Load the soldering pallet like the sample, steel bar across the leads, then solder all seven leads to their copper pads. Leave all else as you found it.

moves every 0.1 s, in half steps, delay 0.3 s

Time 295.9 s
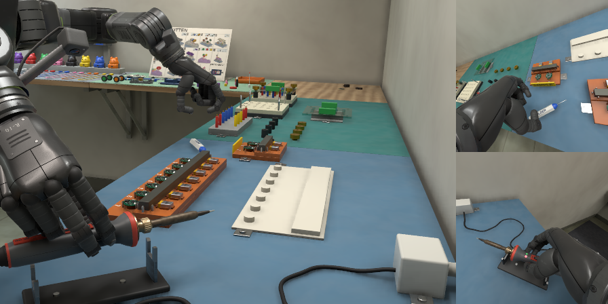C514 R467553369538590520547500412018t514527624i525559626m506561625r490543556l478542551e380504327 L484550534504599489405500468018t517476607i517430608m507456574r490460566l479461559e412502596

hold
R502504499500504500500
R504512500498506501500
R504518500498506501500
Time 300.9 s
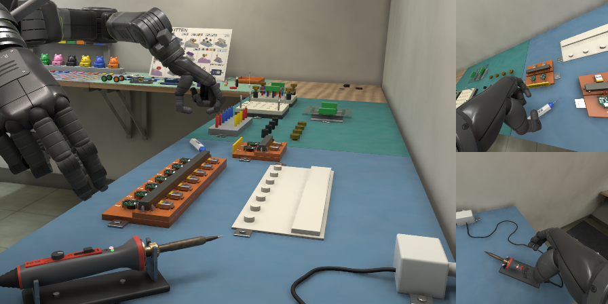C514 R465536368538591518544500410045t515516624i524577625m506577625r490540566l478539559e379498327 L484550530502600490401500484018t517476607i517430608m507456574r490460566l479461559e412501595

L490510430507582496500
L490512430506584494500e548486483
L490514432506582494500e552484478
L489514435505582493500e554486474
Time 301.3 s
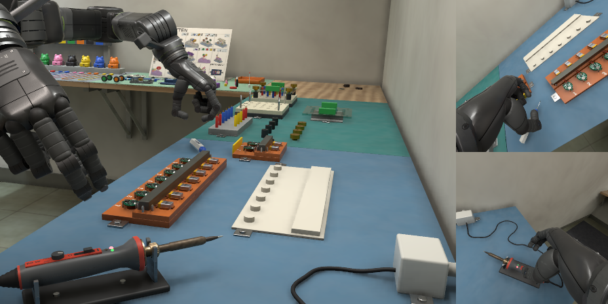C514 R465536368538591518544500410045t515516624i524577625m506577625r490540566l478539559e379498327 L482551517498600496407500538018t517476607i517430608m507456574r490460566l479461559e417501594

L488518433503582494500e560492468
L490518432502582492500e565490461
L490520432501582490500
L489526435500580491500
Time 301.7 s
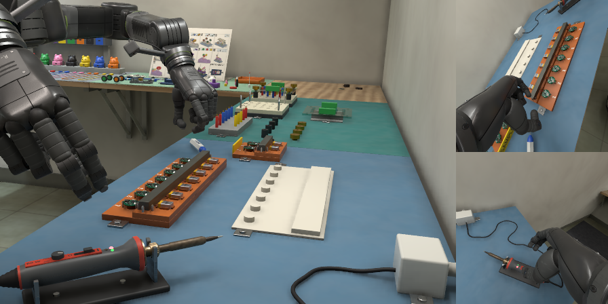C514 R465536368538591518544500410045t515516624i524577625m506577625r490540566l478539559e379498327 L480554503501600501443499582018t517476607i517430608m507456574r490460566l479461559e427498589

L489534444498570492500
L492536457499556494500
L493524476500532496500
L495508491499514498500
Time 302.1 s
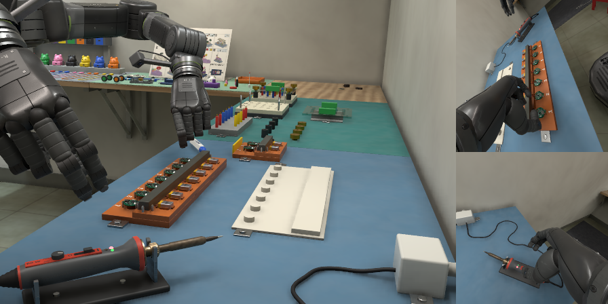C514 R465536368538591518544500410045t515516624i524577625m506577625r490540566l478539559e379498327 L479559489507600500497500600018t517476607i517430608m507456574r490460566l479461559e441497580

hold
hold
hold
hold
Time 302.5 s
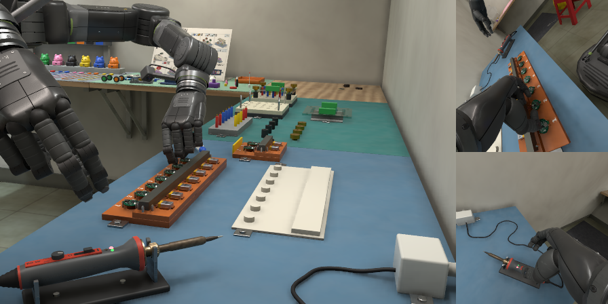C514 R465536368538591518544500410045t515516624i524577625m506577625r490540566l478539559e379498327 L478564483510600498524500597018t517476607i517430608m507456574r490460566l479461559e448500574

hold
hold
L498498501
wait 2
L500506500
L501512502501500497500
L501514502
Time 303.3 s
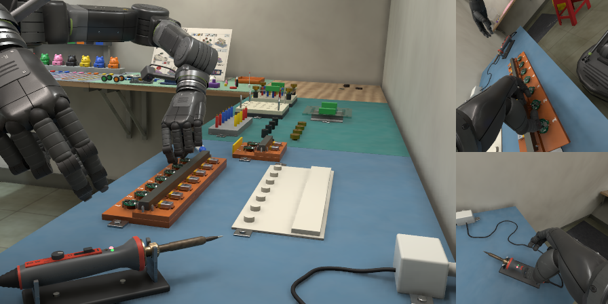C514 R465536368538591518544500410045t515516624i524577625m506577625r490540566l478539559e379498327 L478564483510600497524500597018t517476607i517430608m507456574r490460566l479461559e448500574

L498510501
Le502496499
hold
hold
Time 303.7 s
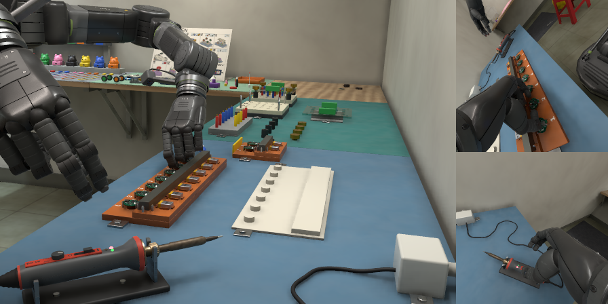C514 R465536368538591518544500410045t515516624i524577625m506577625r490540566l478539559e379498327 L478567483510599498524500597018t517476607i517430608m507456574r490460566l479461559e448501574

Lt500497500i500503500
Lt501495500i501505500
Li501505500
Li501505500
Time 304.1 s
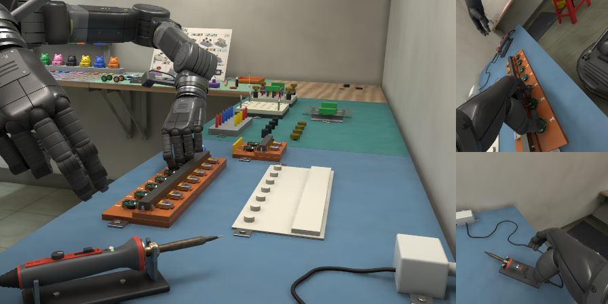C514 R465536368538591518544500410045t515516624i524577625m506577625r490540566l478539559e379498327 L478567483511599498524500597018t517476607i517430608m507456574r490460566l479461559e448501574

Lt500498500i500505500
Lt500498500i500505500
Lt500501499i500502499m500500499
Lt500500498m500500497r500500498l500500498
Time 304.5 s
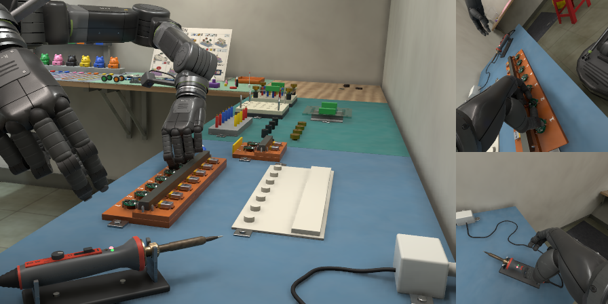C514 R465536368538591518544500410045t515516624i524577625m506577625r490540566l478539559e379498327 L478567483511599498524500597011t518472607i518436608m507456574r490460566l479461559e448501574

Lr500500497
Lt500497499i500503499m500500497l500500498
Lt500497500m500500498r500499498l500499498
Lt500498500m500500498r500499498
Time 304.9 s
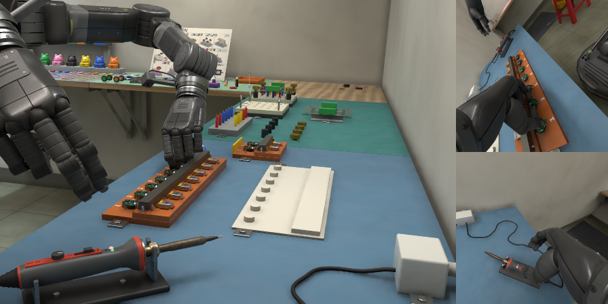C514 R465536368538591518544500410045t515516624i524577625m506577625r490540566l478539559e379498327 L478567483511599498524500597011t517473606i518437608m507456572r490460565l479461558e448501574

Li501504499
hold
hold
Lt500499499i500502499
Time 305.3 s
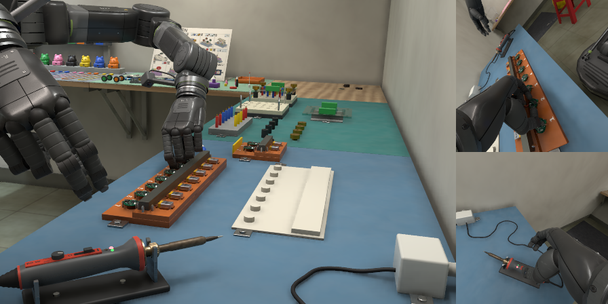C514 R465536368538591518544500410045t515516624i524577625m506577625r490540566l478539559e379498327 L478567483511599498524500597010t518472607i518437608m507456570r490459562l479460556e448501574

L498500501t500500499i499500500
Lt500501500i500499500
Lt500502500i500498500
Lt500503500i500497500
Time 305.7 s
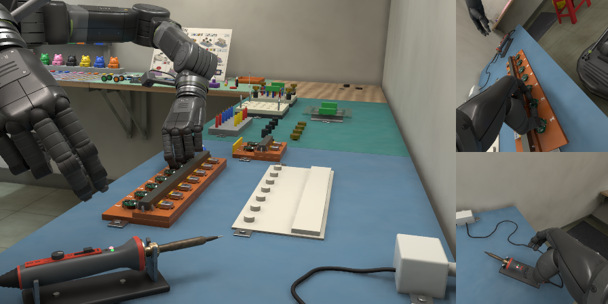C514 R465536368538591518544500410045t515516624i524577625m506577625r490540566l478539559e379498327 L478567483511599498524500597010t518472607i518437608m507456569r490459562l479460556e448501574

Li499496500m500500501r500500501l500500501
Lt499500500m500500503r500500502l500500502
Lt500499500m500500504
L498492501t500499500r500500502
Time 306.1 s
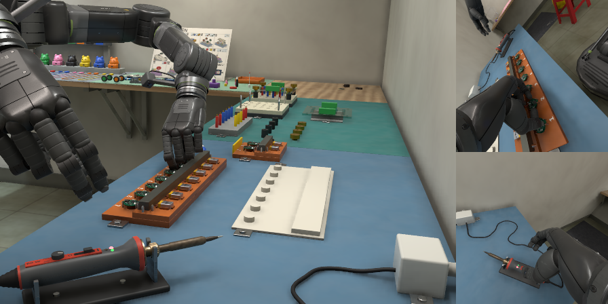C514 R465536368538591518544500410045t515516624i524577625m506577625r490540566l478539559e379498327 L478567483511599498524500597014t518474607i518434608m507456569r490459562l479460556e448501574

L498484501i500500499r500500502l500501501
L498470505500498500500
L501456513500494500500m500500501r500501501
L501444531499484503500r500501501l501500501
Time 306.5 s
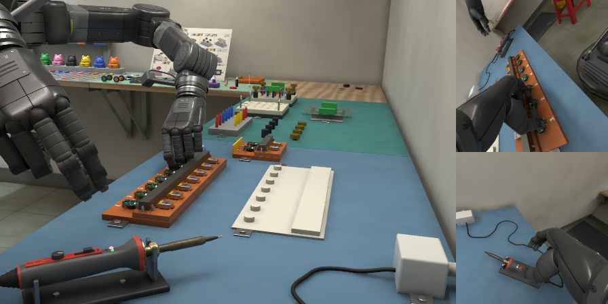C514 R465536368538591518544500410045t515516624i524577625m506577625r490540566l478539559e379498327 L478567483511599498524500597015t517474607i517432608m507456573r490459564l478460558e448501574

L503440554500474504500
L504442573501466506500
L506450584499462507500
L504458589500458509500
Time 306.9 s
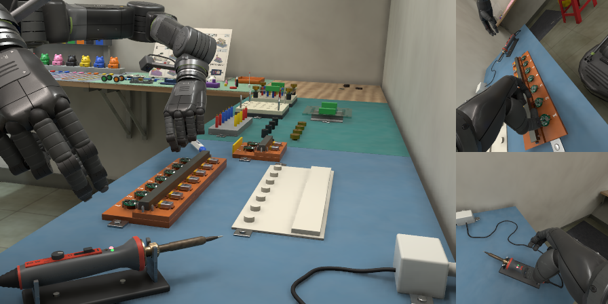C514 R465536368538591518544500410045t515516624i524577625m506577625r490540566l478539559e379498327 L478558487510600498516500599015t517474607i517432607m507456574r490460566l479461559e445498577

L504464594500456509500
L505470591499458507500
L504474589499458507500
L503480567498468505500
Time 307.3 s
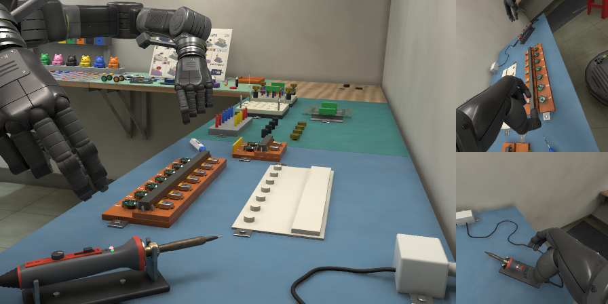C514 R465536368538591518544500410045t515516624i524577625m506577625r490540566l478539559e379498327 L479548504505600500488500599015t517474607i517432607m507456574r490460566l479461559e431498588

L501490534
L500496509
hold
hold
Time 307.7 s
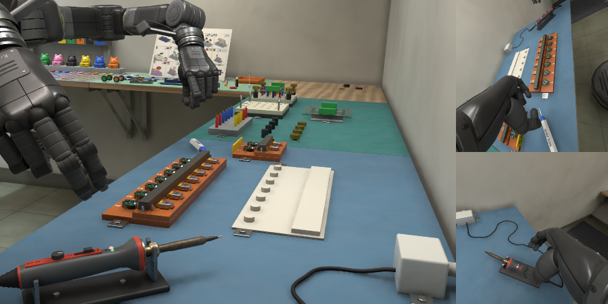C514 R465536368538591518544500410045t515516624i524577625m506577625r490540566l478539559e379498327 L480544520500600499464501593015t517474607i517432607m507456574r490460566l479461559e416500594

L499498498
hold
hold
hold
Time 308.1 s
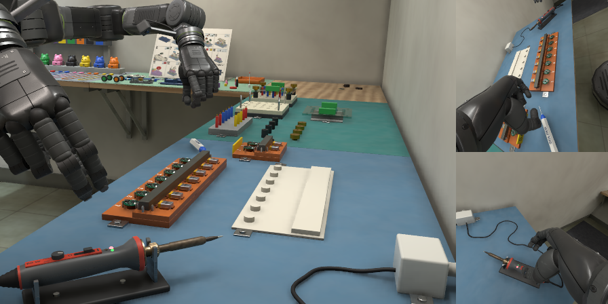C514 R465536368538591518544500410045t515516624i524577625m506577625r490540566l478539559e379498327 L480544521500600500464500593015t517474607i517432607m507456574r490460566l479461559e415500594

hold
hold
hold
hold
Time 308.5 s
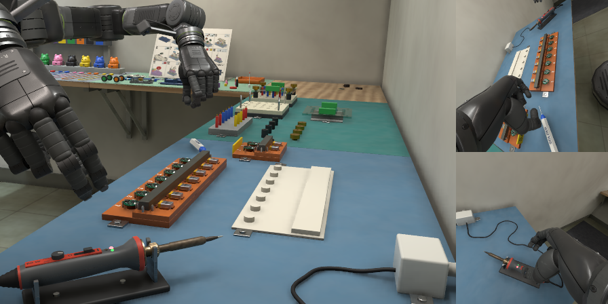C514 R465536368538591518544500410045t515516624i524577625m506577625r490540566l478539559e379498327 L480544521500600500464500593015t517474607i517432607m507456574r490460566l479461559e416500594

hold
hold
hold
hold
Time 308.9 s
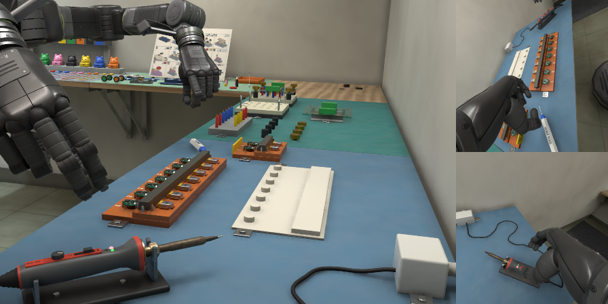C514 R465536368538591518544500410045t515516624i524577625m506577625r490540566l478539559e379498327 L480544521500600500464500593015t517474607i517432607m507456574r490460566l479461559e416500594

done
